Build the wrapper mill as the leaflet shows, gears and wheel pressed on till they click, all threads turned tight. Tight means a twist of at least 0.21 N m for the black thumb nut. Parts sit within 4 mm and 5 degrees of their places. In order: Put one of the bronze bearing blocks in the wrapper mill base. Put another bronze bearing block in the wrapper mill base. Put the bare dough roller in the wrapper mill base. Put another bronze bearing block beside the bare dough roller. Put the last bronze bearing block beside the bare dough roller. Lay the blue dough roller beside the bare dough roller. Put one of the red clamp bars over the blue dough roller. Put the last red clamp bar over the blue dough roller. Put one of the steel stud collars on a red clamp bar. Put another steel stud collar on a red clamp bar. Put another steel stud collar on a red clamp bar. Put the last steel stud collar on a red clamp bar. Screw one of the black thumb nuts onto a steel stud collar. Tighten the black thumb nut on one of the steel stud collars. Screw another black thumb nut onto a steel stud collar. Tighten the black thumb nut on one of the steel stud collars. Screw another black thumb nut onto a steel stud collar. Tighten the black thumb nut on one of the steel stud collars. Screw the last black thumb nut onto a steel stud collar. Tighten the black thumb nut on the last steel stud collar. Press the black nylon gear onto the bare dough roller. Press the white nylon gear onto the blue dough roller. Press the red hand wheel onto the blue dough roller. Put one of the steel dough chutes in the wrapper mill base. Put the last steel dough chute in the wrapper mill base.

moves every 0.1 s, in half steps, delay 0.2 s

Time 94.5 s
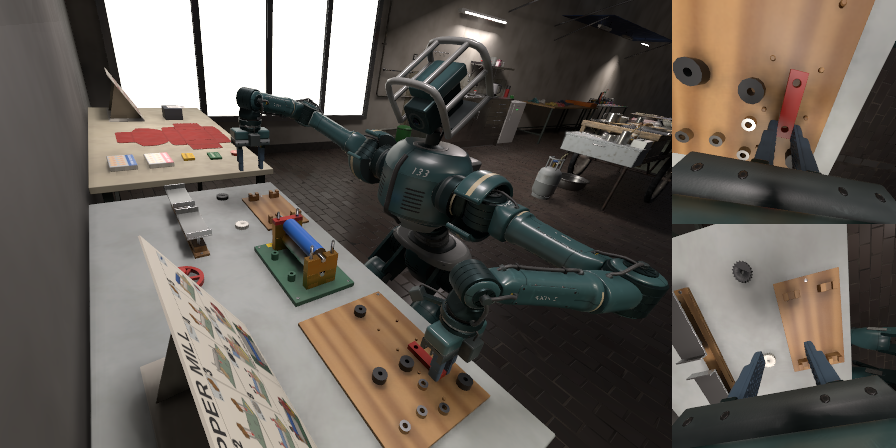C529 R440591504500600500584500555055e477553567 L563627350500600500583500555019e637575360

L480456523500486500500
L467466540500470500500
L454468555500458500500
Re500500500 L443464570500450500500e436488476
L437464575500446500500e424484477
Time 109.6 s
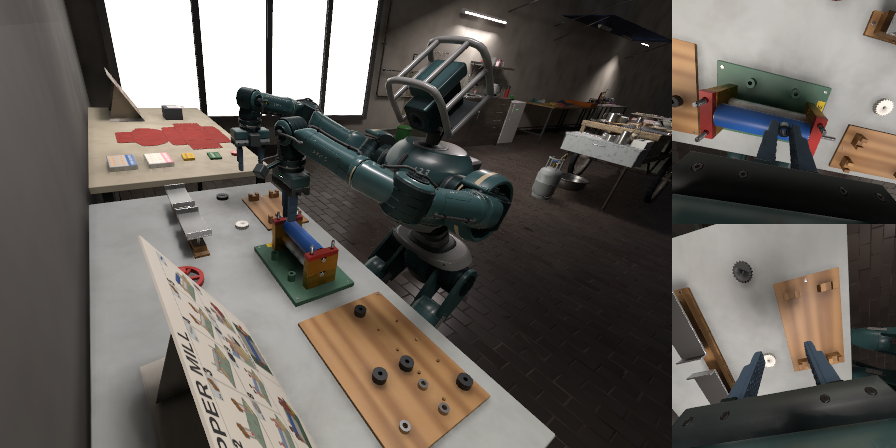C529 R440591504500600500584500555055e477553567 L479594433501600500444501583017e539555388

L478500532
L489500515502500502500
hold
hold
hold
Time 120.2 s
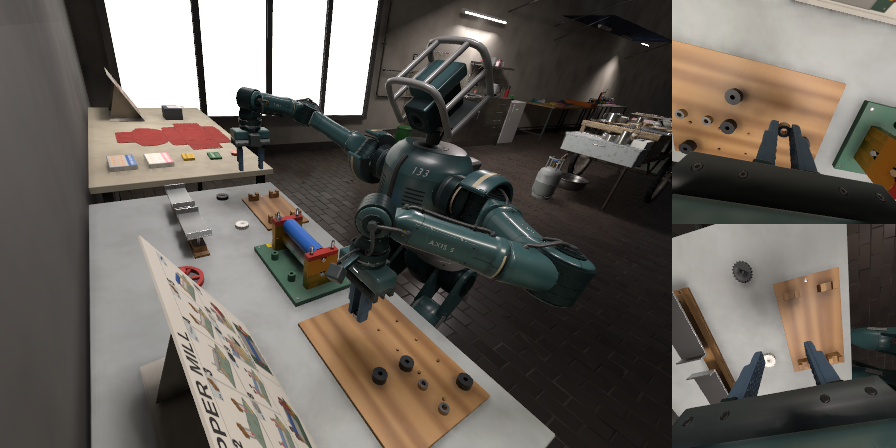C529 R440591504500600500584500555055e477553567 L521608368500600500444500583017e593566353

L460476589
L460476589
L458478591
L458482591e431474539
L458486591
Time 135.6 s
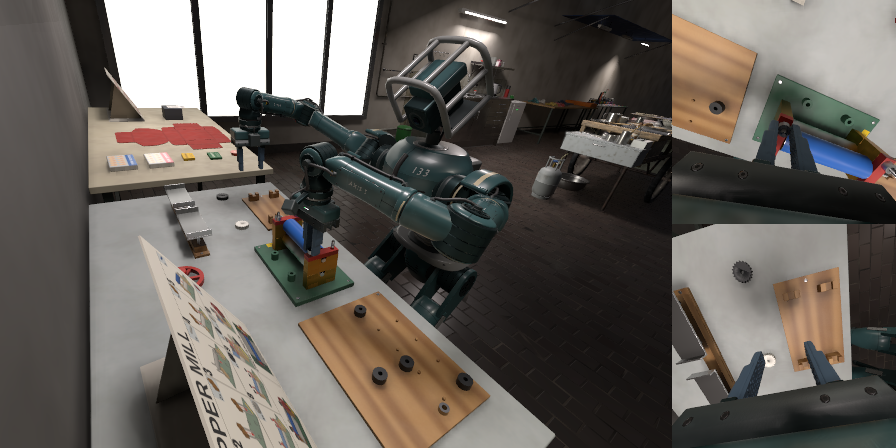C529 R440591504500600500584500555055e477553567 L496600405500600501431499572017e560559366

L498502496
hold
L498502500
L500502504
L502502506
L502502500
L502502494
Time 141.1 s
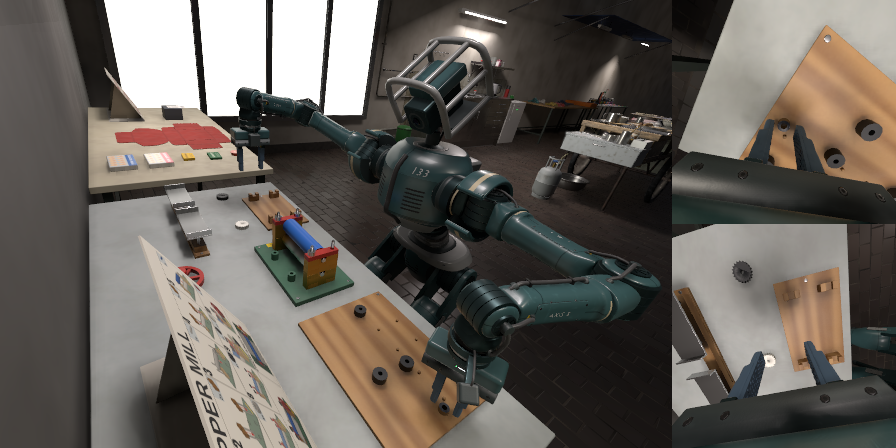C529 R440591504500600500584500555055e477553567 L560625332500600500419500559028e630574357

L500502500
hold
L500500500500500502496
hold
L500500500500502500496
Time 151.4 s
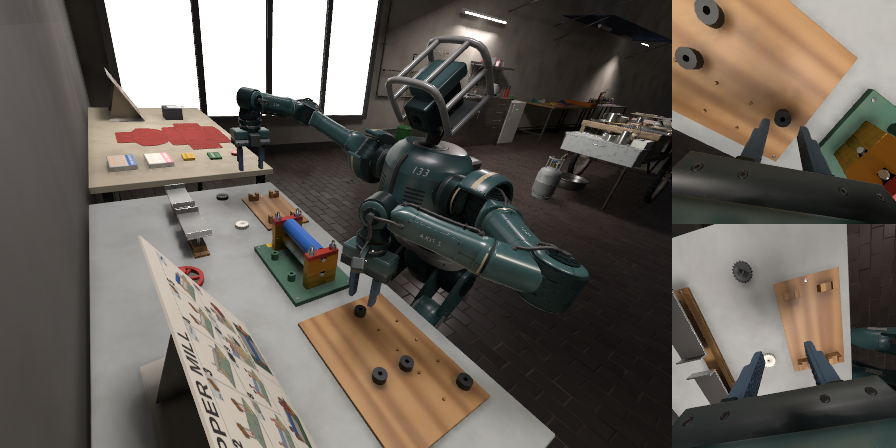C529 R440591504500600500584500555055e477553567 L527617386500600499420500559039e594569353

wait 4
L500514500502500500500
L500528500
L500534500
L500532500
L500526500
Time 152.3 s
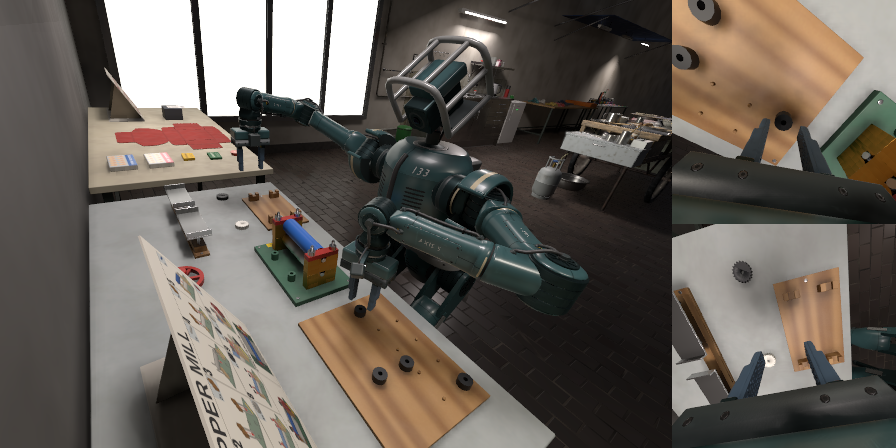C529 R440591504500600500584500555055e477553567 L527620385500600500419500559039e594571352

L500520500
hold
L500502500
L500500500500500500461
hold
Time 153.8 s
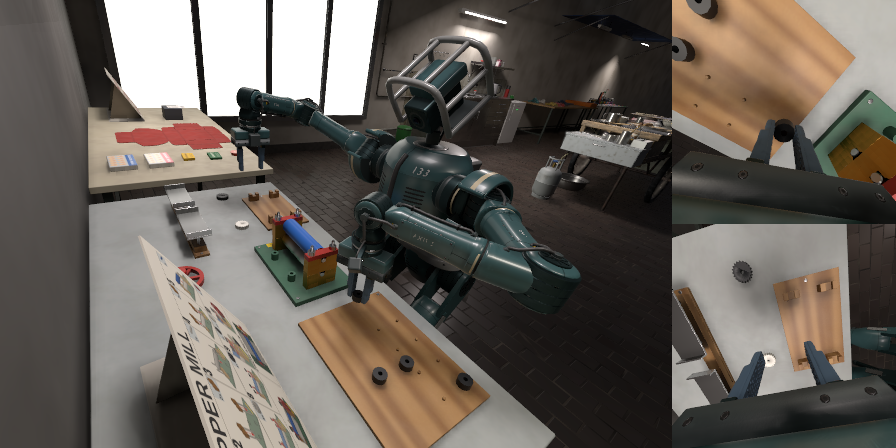C529 R440591504500600500584500555055e477553567 L524616389500600500416500554026e591570353

L446428556500472500500
L446432556500472500500
L448448554500472500500
L450466554500472502500
L440482562500468502500
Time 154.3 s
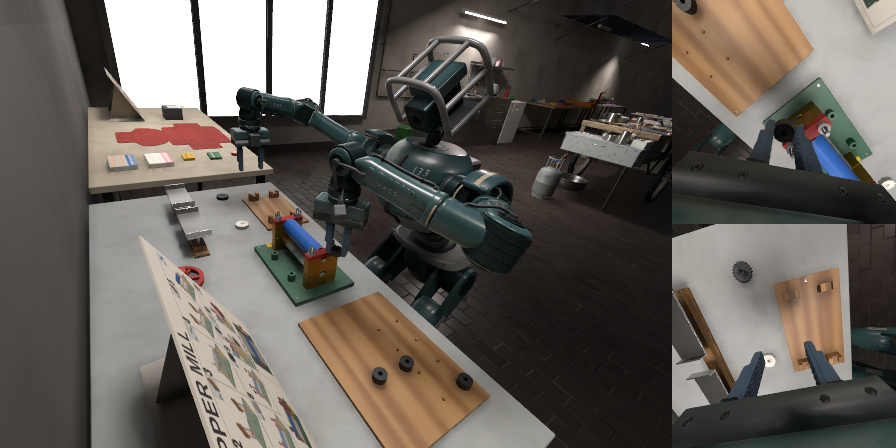C529 R440591504500600500584500555055e477553567 L509597404500600500405500530026e571559360

L433496571502462500500e430478557
L427500575500460500500
L427500575500460502500
L427500575500460502500
L427500575500462502500
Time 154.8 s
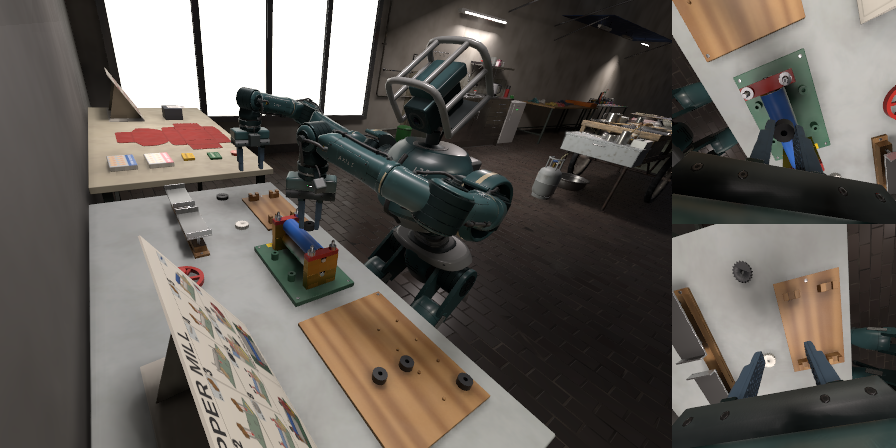C529 R440591504500600500584500555055e477553567 L492593422501600500400501496026e552552375

L435500569500466502500
L442500558500468502500
L457500543500476502500
L472500528500486502500
L487500511500494502500
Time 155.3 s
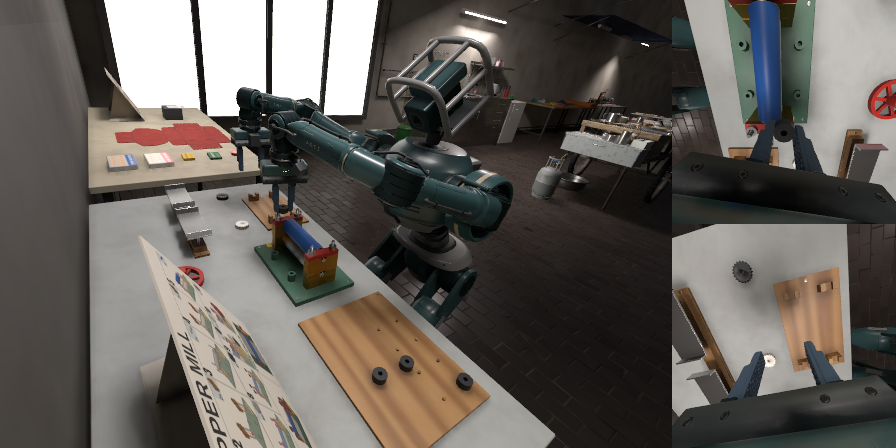C529 R440591504500600500584500555055e477553567 L474593441500600501407500463026e536551397

L496500502500498500500
hold
hold
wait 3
L500502500e504494498
L502506500
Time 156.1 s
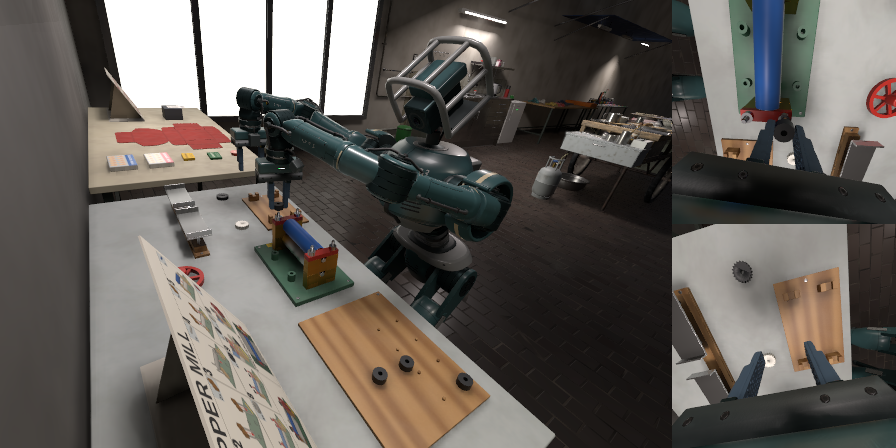C529 R440591504500600500584500555055e477553567 L471593443500600501409500459026e533551403

L502510500
L500512500
L500512500
L500510500500502502500
L500510500
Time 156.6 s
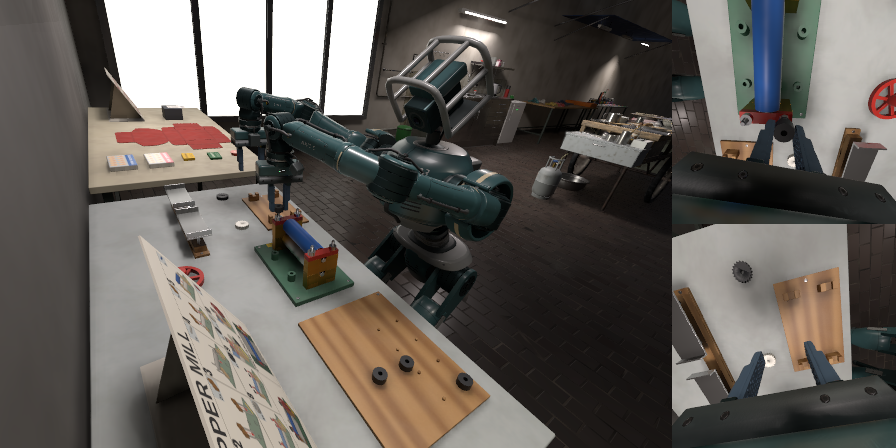C529 R440591504500600500584500555055e477553567 L471595443500600501409500459026e534551402

L500512500500500500500
L500510500
L500500500
hold
hold
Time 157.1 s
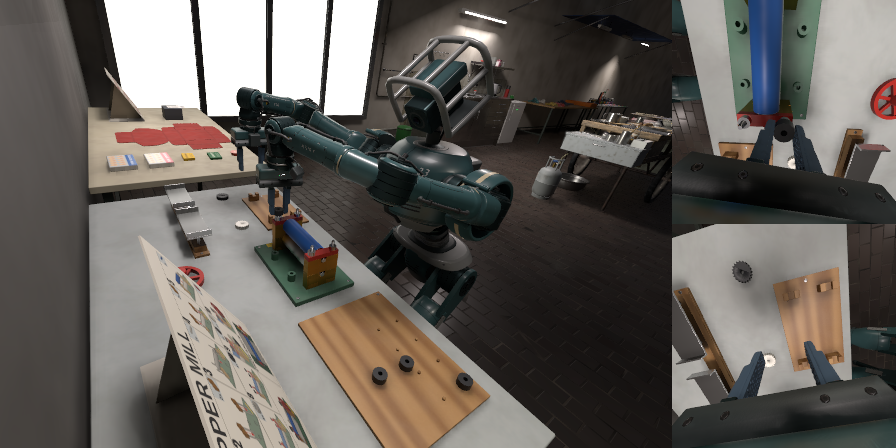C529 R440591504500600500584500555055e477553567 L471597443499600501408499460026e534553401

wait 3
L500500500500550500506
L500500500500600500500
L500500500500616500500e498508500
L500500500500618500500
L500500500500618500500
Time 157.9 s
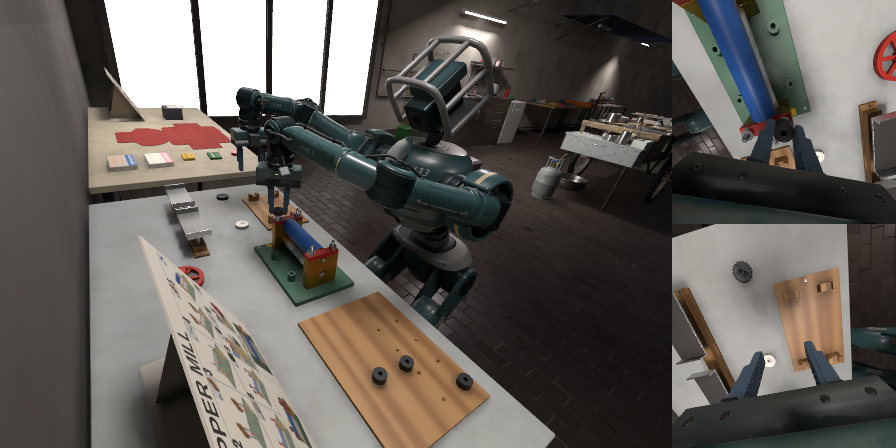C529 R440591504500600500584500555055e477553567 L471597443499600501400499506026e533554401

L500500500500618502500e498506498
L500500500500618502500
L500500500500618502500
L500500500500618500500
L500500500500618500500e500502500
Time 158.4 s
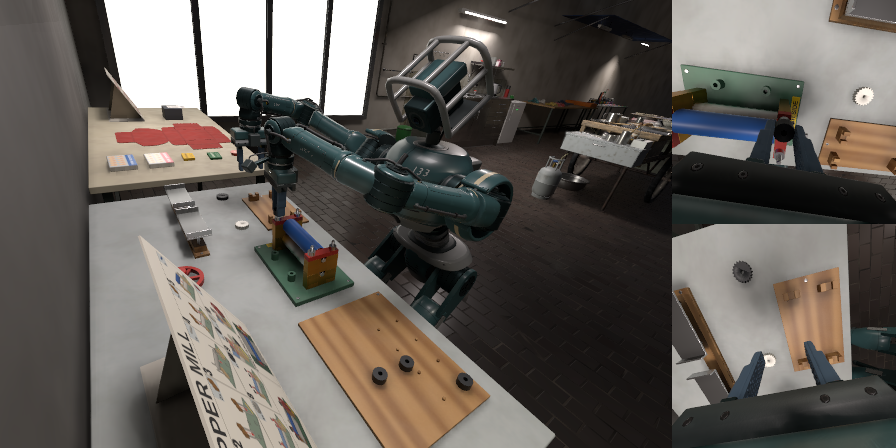C529 R440591504500600500584500555055e477553567 L471597443499600501463499593026e533556401

L500500500500620502500
L500500500500618502500
L500500500498616500500
L500500500498618500500e500502502
L500500500498620502500
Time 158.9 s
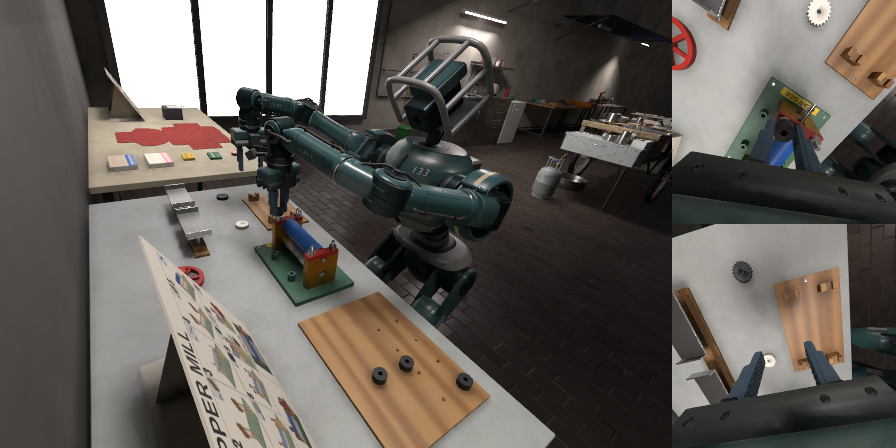C529 R440591504500600500584500555055e477553567 L471597443499600501567500574026e532558400

L500500500500620502500
L500500500500618502500
L500500500500618502500e498498500
L500500500500618502500
L500500500500618502500
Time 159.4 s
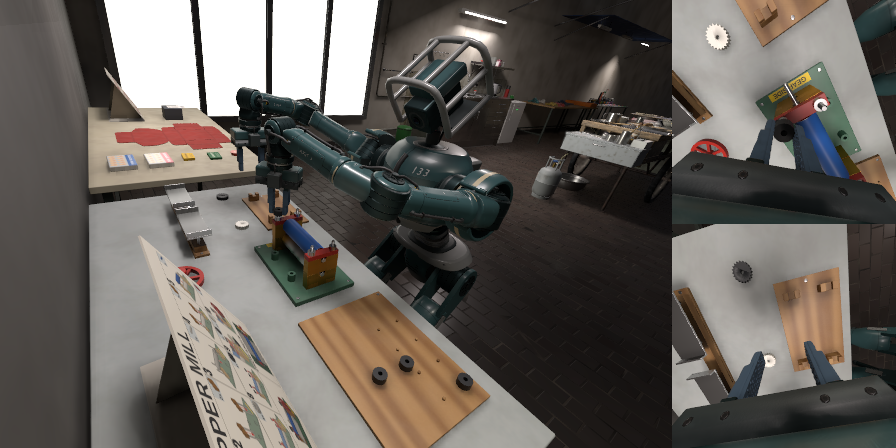C529 R440591504500600500584500555055e477553567 L471597443499600501596501471026e532560401

L500500500500618502500
L500500500500620502500e498500500
L500500500500618500500
L500500500500610500500
L500500500500568500500
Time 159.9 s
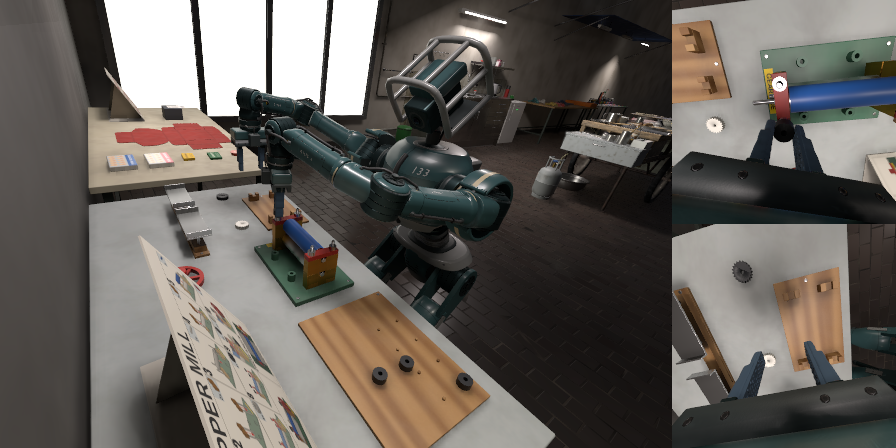C529 R440591504500600500584500555055e477553567 L471597443499600501515501401026e532561401

hold
hold
hold
L500500500500452500510
L500500500500402500500e500492500
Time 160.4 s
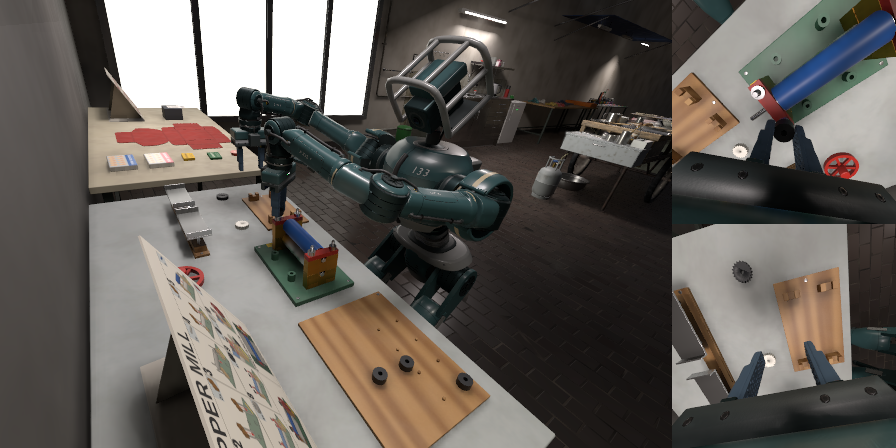C529 R440591504500600500584500555055e477553567 L471597443499600501474501403026e531562401

L500500500500382500500
L500500500500382500500
L500500500500382498500e500496502
L500500500500382498500
L500500500500384500500e502492500
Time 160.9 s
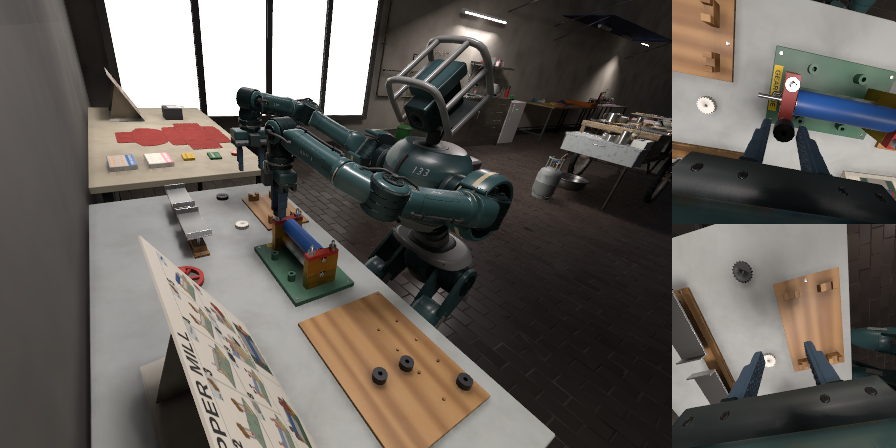C529 R440591504500600500584500555055e477553567 L471597443499600501562501422036e532561401

L500500500500382500500
L500498498500382500500
L500500500500382500500e500496500
L500500500502380500500
L500500500502382500500e500492500
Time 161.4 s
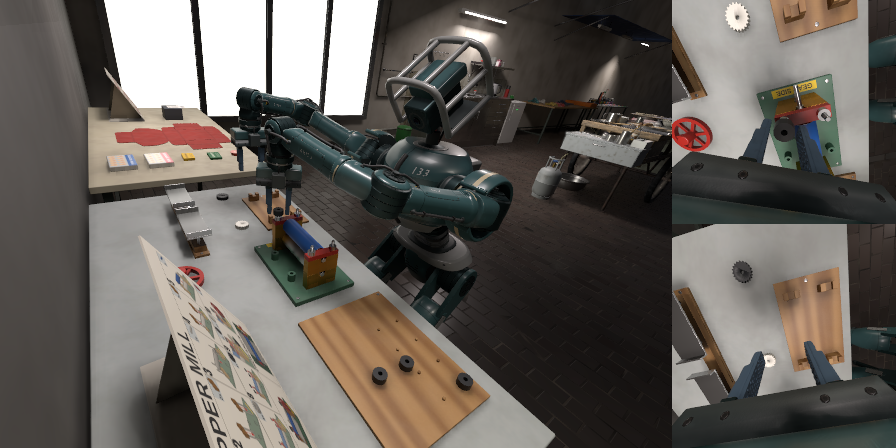C529 R440591504500600500584500555055e477553567 L471597443499600500598501521036e532560401

L500500500500382498500
L500500500500382498500
L500500500500382500500e502492500
L500500500500382500500
L500500500500382500500
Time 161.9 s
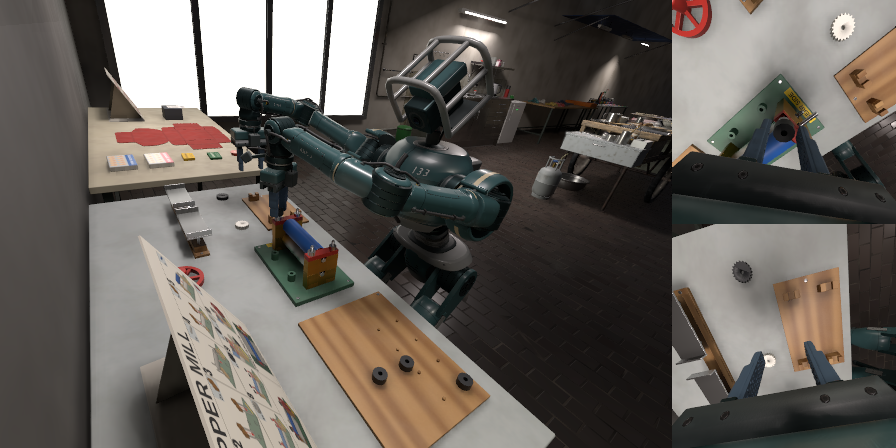C529 R440591504500600500584500555055e477553567 L471597443499600501523500597036e532558401

L500502500502380500500e504490498
L500500500502382500500
L500498500500382500500
L500500500500382500500
L500500500500382500500e504486500
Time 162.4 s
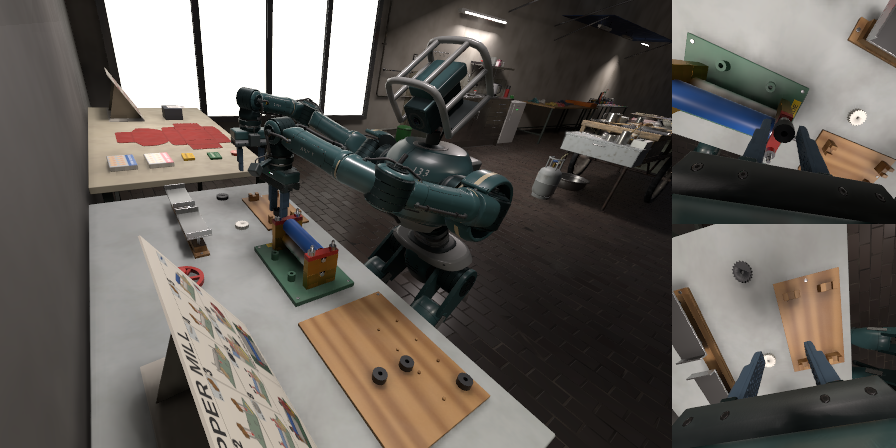C529 R440591504500600500584500555055e477553567 L471597443499600501422499562036e533556401

L500500500500380500500
L500500500500398500487
L500500500502482500500
L500500500500572500500
L500500500500612500500e498506500
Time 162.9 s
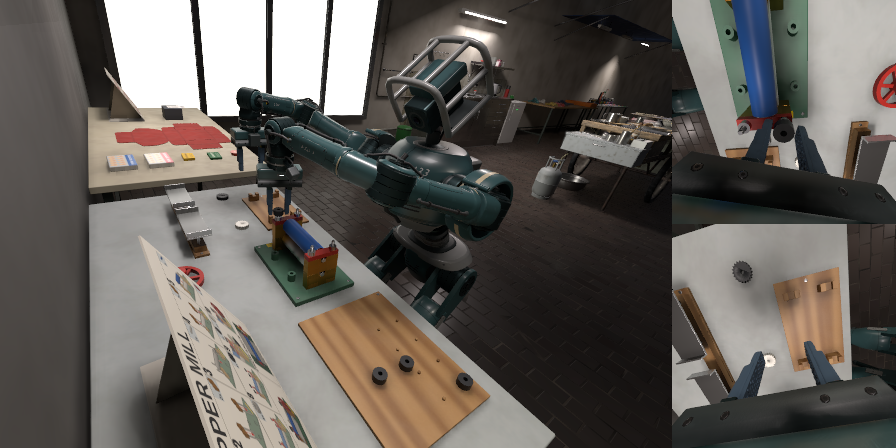C529 R440591504500600500584500555055e477553567 L471597443499600500404499471028e533553401

L500500500500618500500
L500500500500618500494
L500500500500618500500e500504500
L500500500500618502500
L500500500500618502500
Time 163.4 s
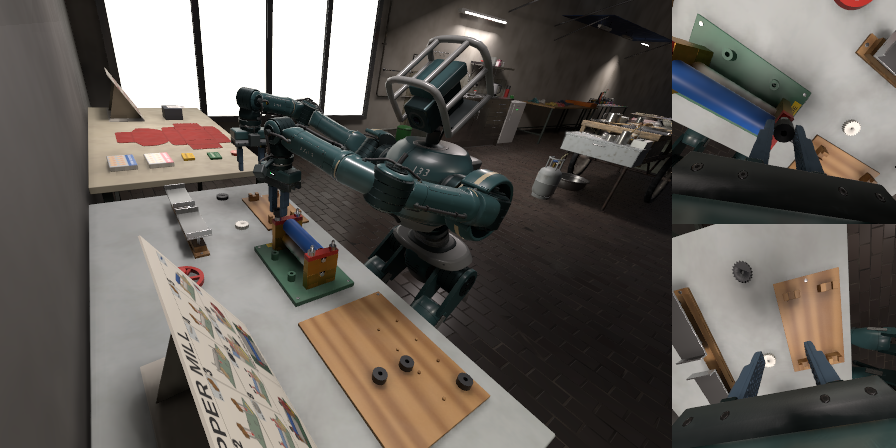C529 R440591504500600500584500555055e477552567 L471597443499600501426499567027e533556401

L500500500500618500500
L500500500500618500500
L500500500500618502500e500502498
L500500500500618502500
L500500500500618500500
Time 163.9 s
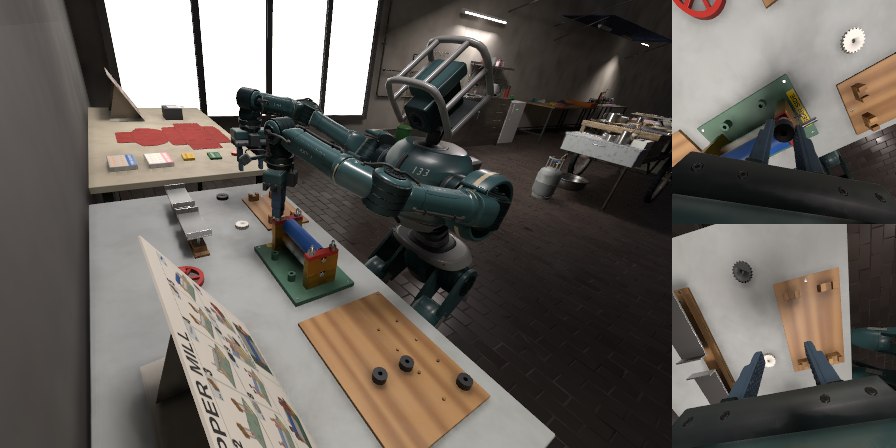C529 R440591504500600500584500555055e477553567 L471598443499600501528499596027e532558401

L500500500500618500500
L500500500500618502500e500500498
L500500498500618502500
L500500498500618502500
L500500498498618502500
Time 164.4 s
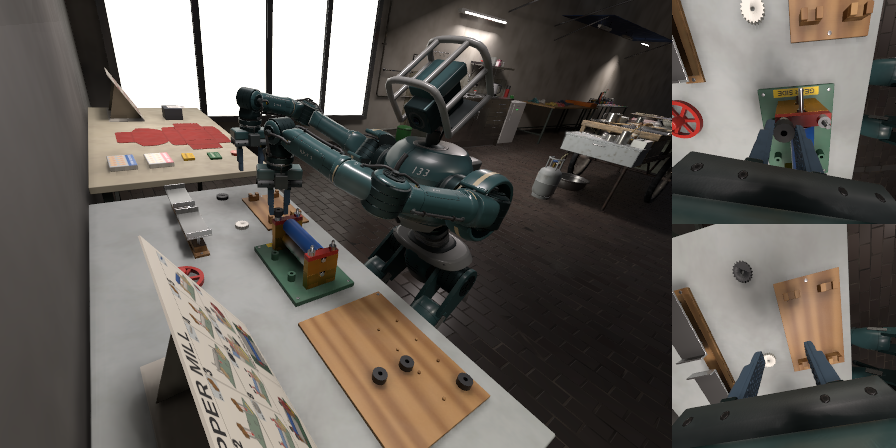C529 R440591504500600500584500555055e477553567 L471598443500600501599500517027e532559401

L500500500498618502500e500500500
L500500500500616502500
L500500500500618502500
L500500500500620502500
L500500500500620500500e504498498
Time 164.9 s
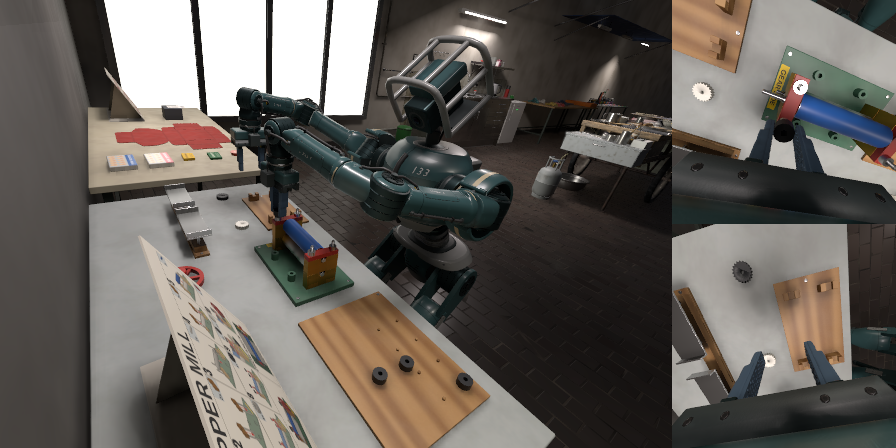C529 R440591504500600500584500555055e477553567 L471598443500600501558501419027e532561401

L500500500500608500500
L500500500500568500500
L500500500500524500500
hold
hold
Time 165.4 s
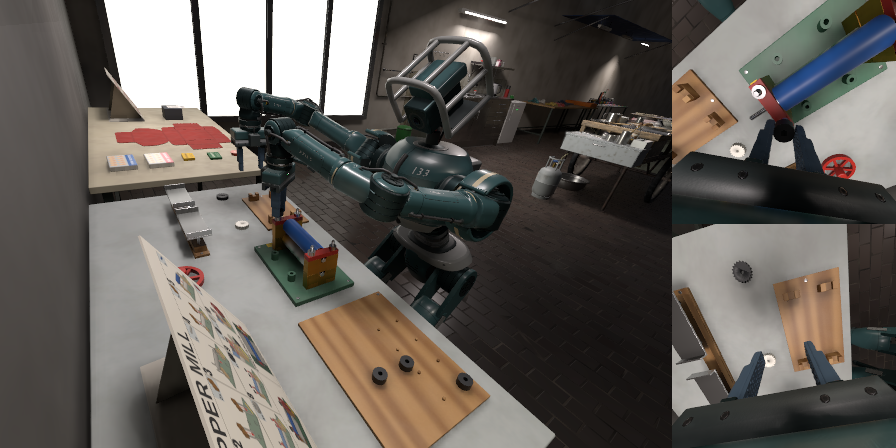C529 R440591504500600500584500555055e477553567 L471598443499600500476500403027e531561401

L500500500500450500510
L500500500500400500509
L500500500500384500500e500494500
L500500500500382500500
L500500500500382500500
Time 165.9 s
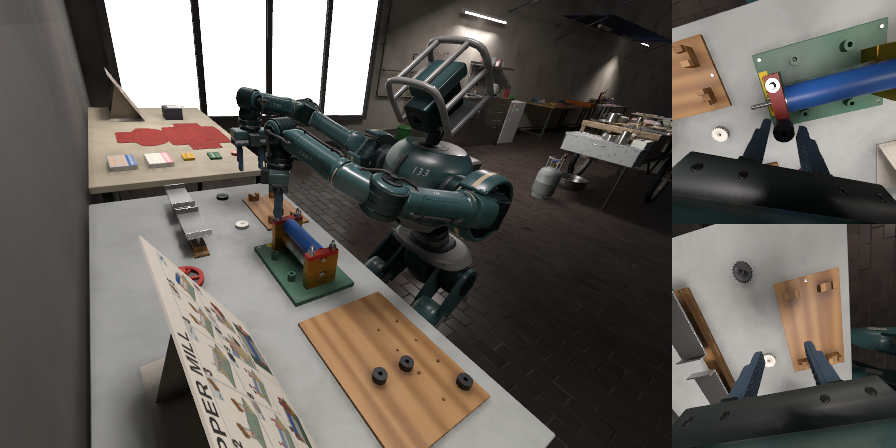C529 R440591504500600500584500555055e477553567 L471598443499600500523501403036e531562401

L500500500502382500500e502494498
L500500500502380500500
L500498498500382500500
L500500500500382500500
L500500500500382498500e500494502
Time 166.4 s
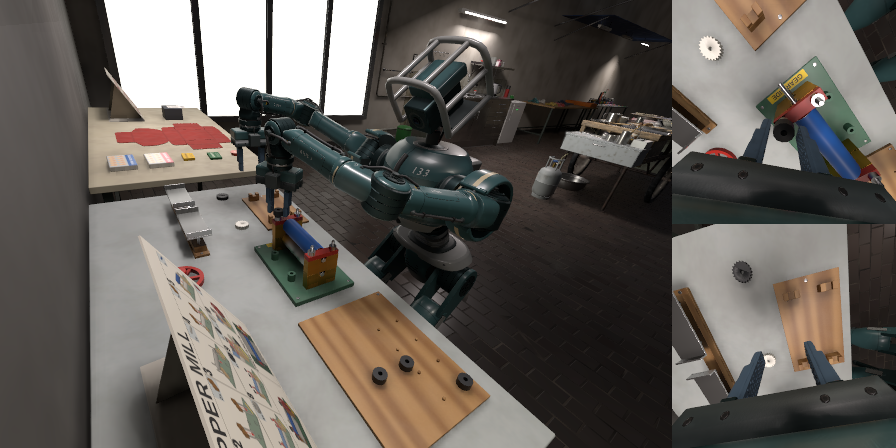C529 R440591504500600500584500555055e477553567 L471598443499600501598501479036e532560401

L500500500500384498500
L500500500500382500500e502490500
L500500500500380500500
L500500500500382500500
L500500502502382500500e500494500
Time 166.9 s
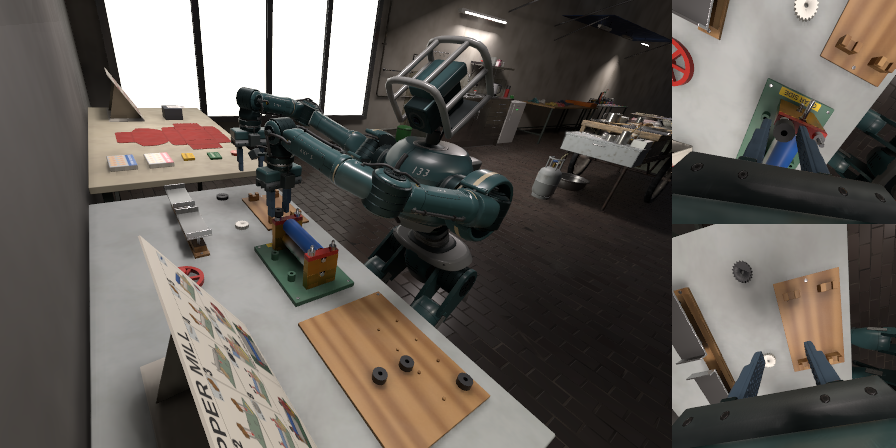C529 R440591504500600500584500555055e477553567 L471598443499600500561500579036e532559401

L500500500502384500500
L500500498500384500500
L500500500500380498500e502490502
L500500502500380498500
L500500500500382500500
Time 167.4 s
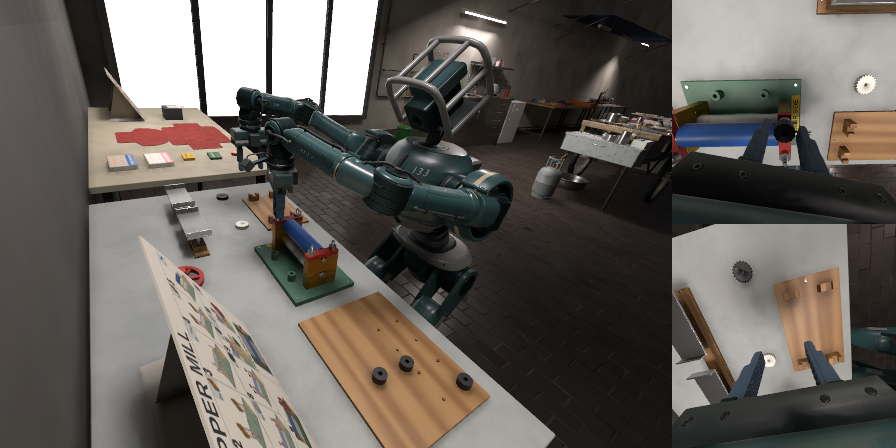C529 R440591504500600500584500555055e477553567 L471598443499600501456499590036e532558400

L500500500500382500500e504490500
L500500500500384500500
L500500500500382500500
L500500500502398500487e504490498
L500500500500480500500
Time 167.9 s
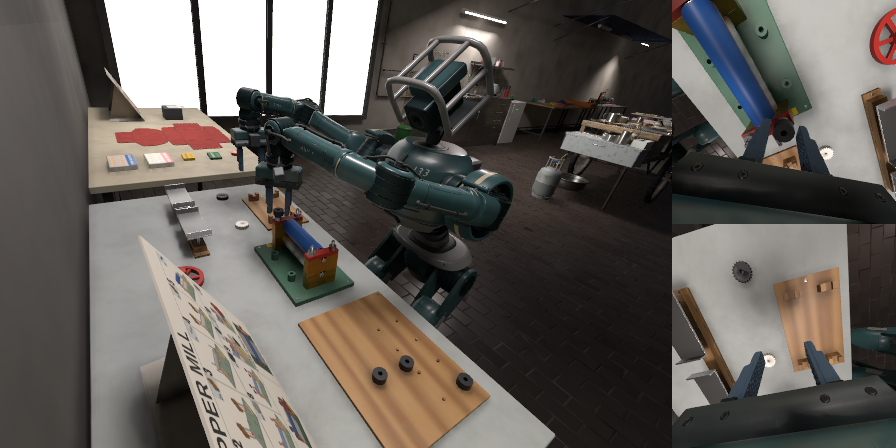C529 R440591504500600500584500555055e477553567 L471598443499600500400499499036e533555401

L500500500500570500500
L500500500500612500500
L500500500500616502500e498506498
L500500500500618500496
L500500500500618500500
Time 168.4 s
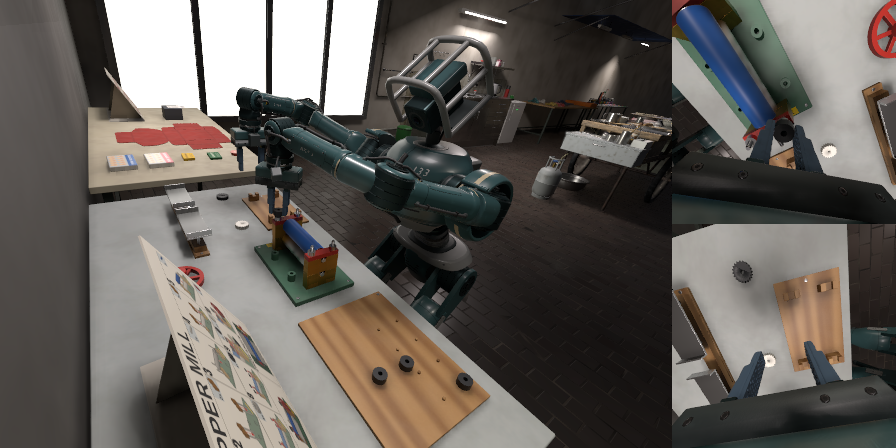C529 R440591504500600500584500555055e477553567 L471598443499600501404499527026e533555401

L500500500500620500500e500506498
L500500500500616500500
L502500500500618500500
L502500500500620500500
L502500500500618500500e500502500
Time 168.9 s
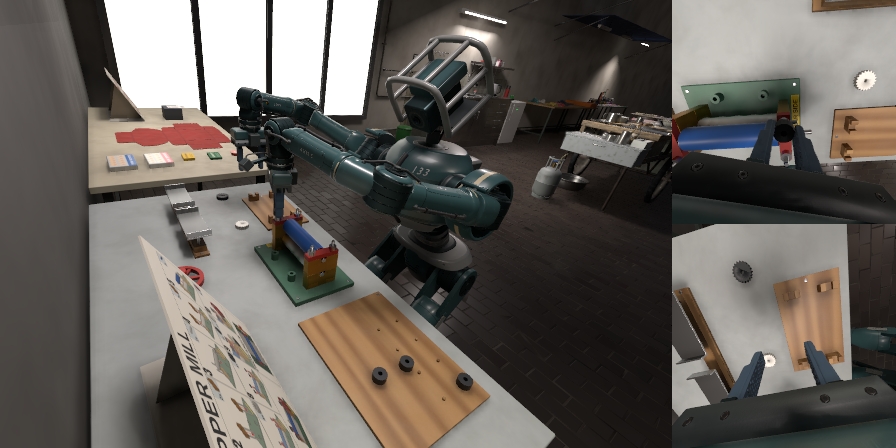C529 R440591504500600500584500555055e477552567 L471598443499600501482499598025e532557401

L502500500500616500500
L502500500500616502500
L500500498500618502500
L500500498498618500500e502500500
L500500498498618502500
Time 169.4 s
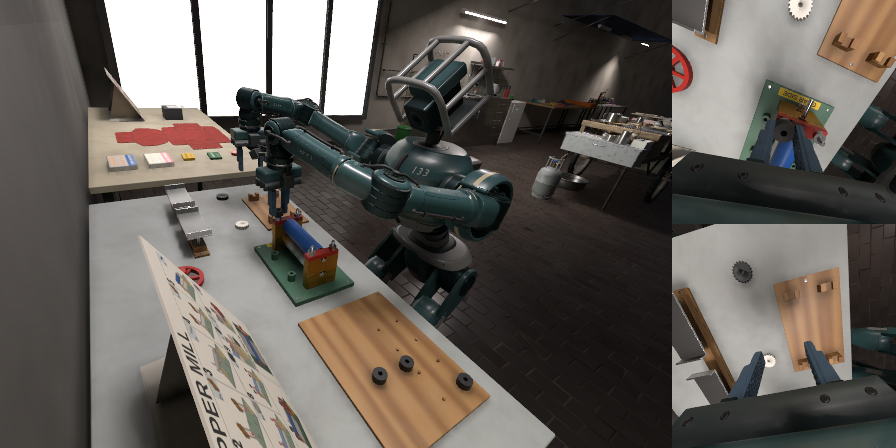C529 R440591504500600500584500555055e477553567 L471598443499600501581500559025e532559401

L500500498498618502500
L500500498500616502500
L500500498500616502500e500500498
L500500498500618502500
L500500498500620502500
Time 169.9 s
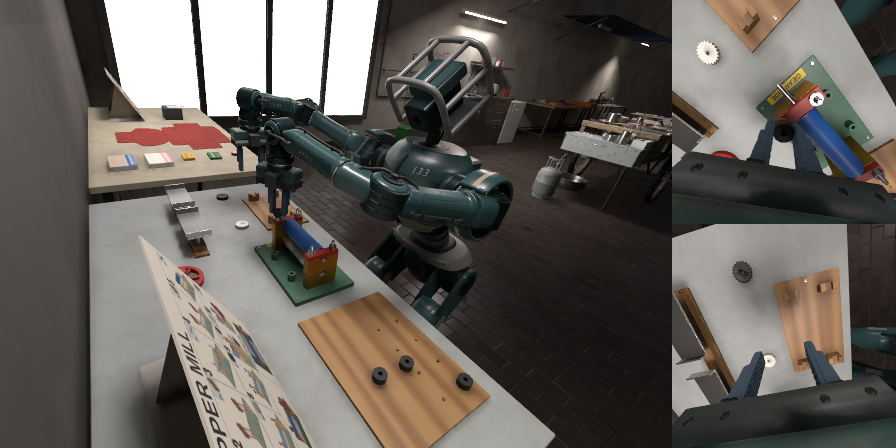C529 R440591504500600500584500555055e477553567 L471598443500600501589501453025e532561401

L500500498500618502500
L500500498500618502500e500498498
L500500500500610500500
L498500500500568500500
L498500500500524500500
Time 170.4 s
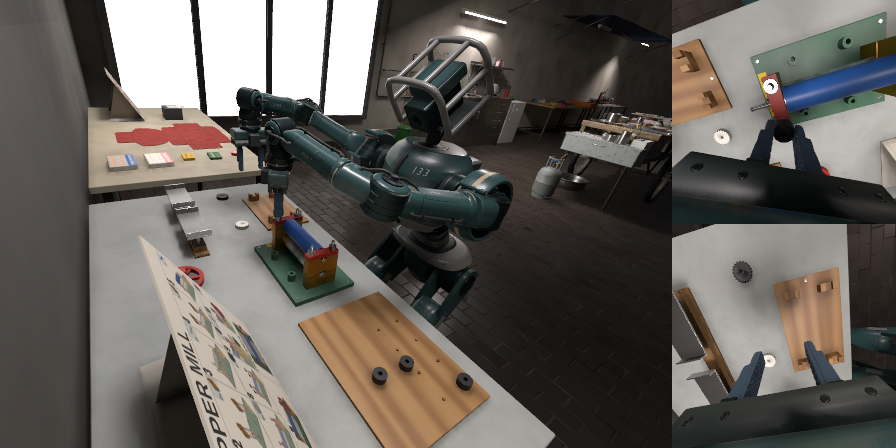C529 R440591504500600500584500555055e477553567 L472598443499600501497501400025e532561401

hold
hold
L500500500500450500511
L500500500500400500500
L500500500500382500500e500494500
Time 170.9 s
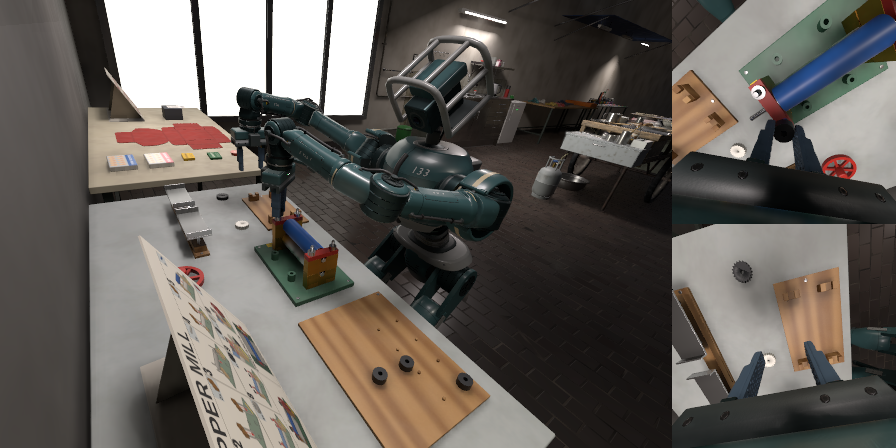C529 R440591504500600500584500555055e477553567 L472598443500600501482501402025e531562401

L500500500500382500500
L500500500500384500500
L500500500502382500500e502494498
L500500500502380500500
L500500500500382500500
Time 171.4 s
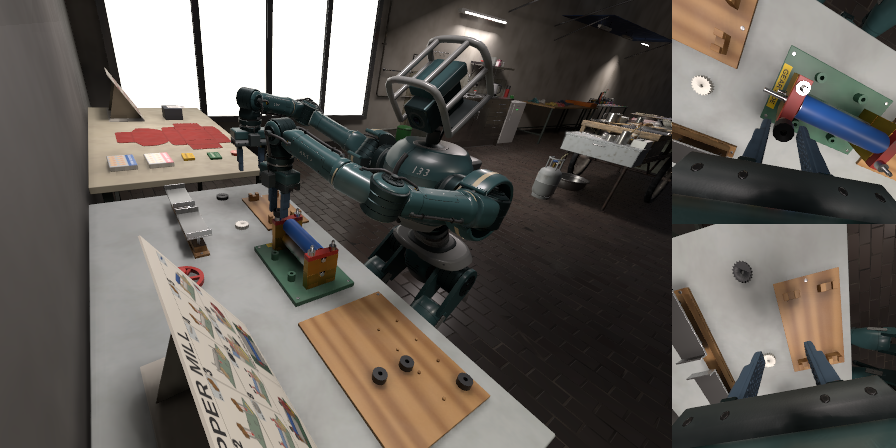C529 R440591504500600500584500555055e477552567 L471598443499600501580501440036e532561401

L500500502500384498500e502492502
L500500500500382498500
L500500500500382500500
L500500500500384500500
L500500500502382500500e500492500
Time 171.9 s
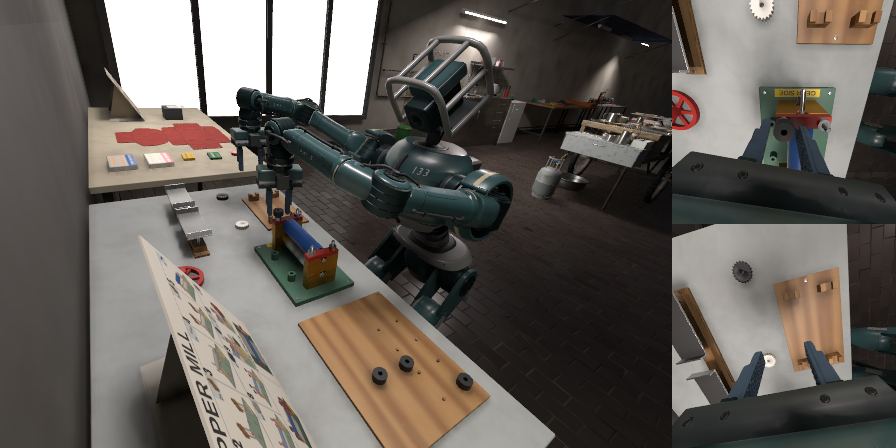C529 R440591504500600500584500555055e477553567 L471598443499600501589501546036e532559401

L500500500502382500500
L500500500500382500500
L500500500500382498500e502492502
L500500500502380498500
L500500500500382500500
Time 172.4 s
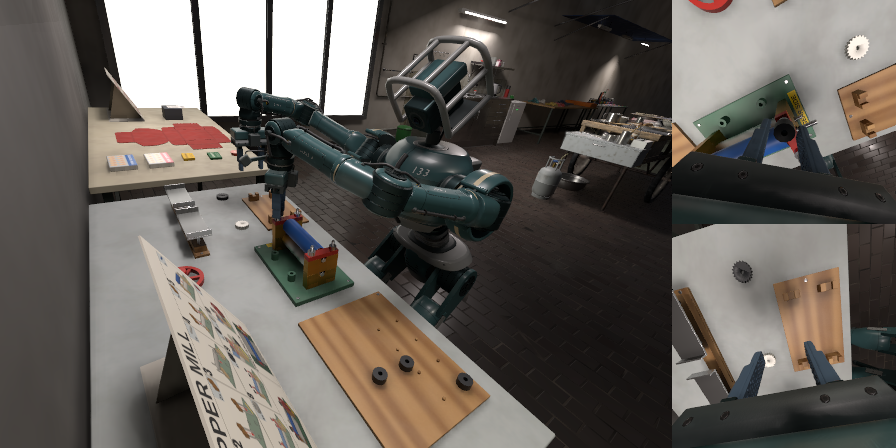C529 R440591504500600500584500555055e477553567 L471598443499600500497500600036e532558400

L500500500500382500500e502492500
L500500500500382500500
L500500500500382500500e504488500
L500500500500380500500
L500498500502382500500
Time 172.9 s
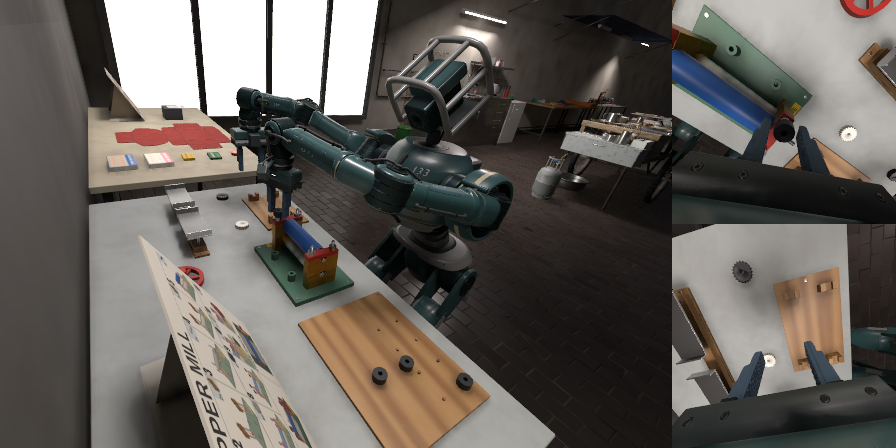C529 R440591504500600500584500555055e477553567 L471598443499600500409499541036e533556401

L500500500502398500486
L500502500500480500500e502494500
L500502500500572500500
L500500500500612500500
L500500500500618500500
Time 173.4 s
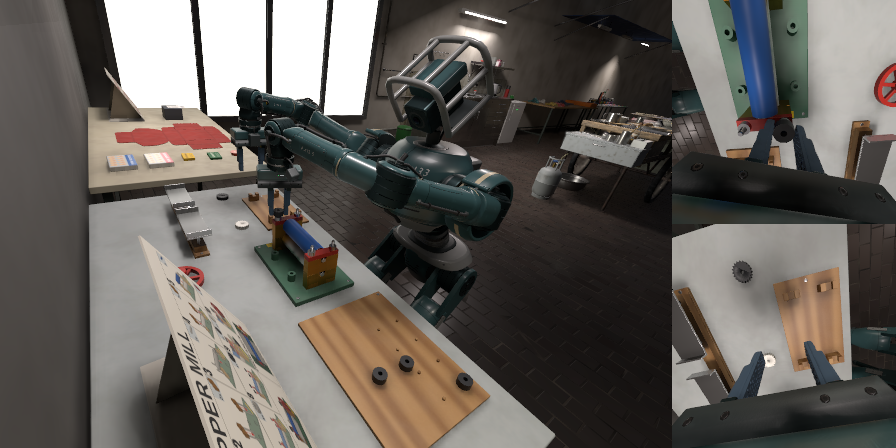C529 R440591504500600500584500555055e477552567 L471598443499600501402499481027e533554401

L500500500500616502494e496508500
L500500500500616502500
L500500500500620502500e500504498
L500500500500618502500
L502500500500618502500
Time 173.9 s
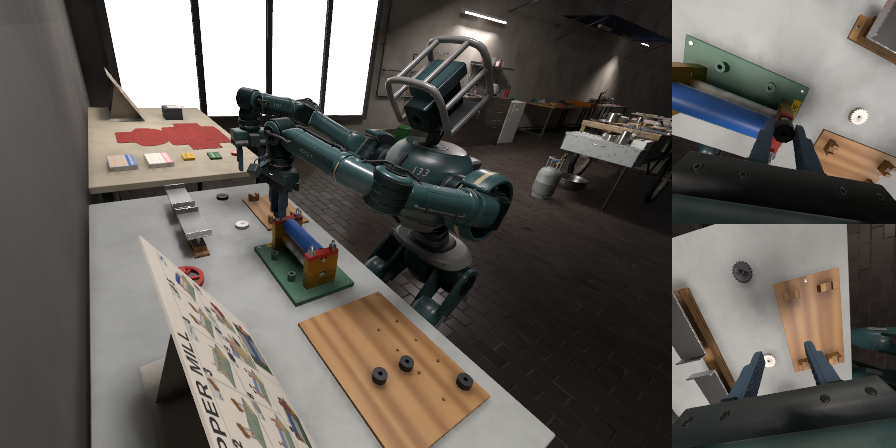C529 R440591504500600500584500555055e477553567 L471598443499600501440499580027e532557401

L502500500500618500500
L502500500500618500500e500502500
L502500500500618500500
L502500498498618500500
L502500498498620500500
